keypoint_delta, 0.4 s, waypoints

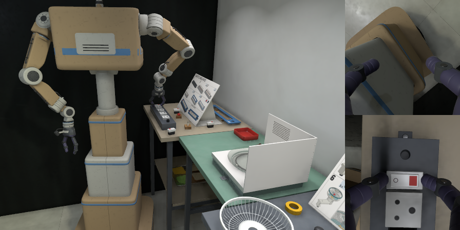R -108 536 1723, -11 92 38, 96 0 27, 37, tips 0 -25 145, 0 29 146. L -600 697 1300, 2 98 -18, -85 11 52, 58, tips 0 38 146, 0 -37 147. Base. Camera 1454, 0 34 94, 100 -1 0

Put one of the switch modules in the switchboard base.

R501497500512500504485500497t500504499i500492498 L500500499495500503503500499t500500499i500499500 B500500500
